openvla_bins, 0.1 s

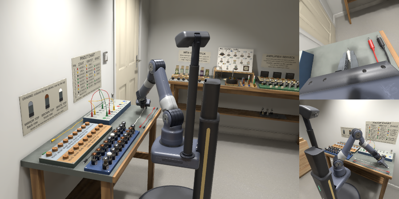R -39 65 2342, 13 43 89, 98 9 -18, 10. Base. Camera 767, 3 -96 -29

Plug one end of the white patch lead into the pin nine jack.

128 123 127 124 130 133 0 128 128 128
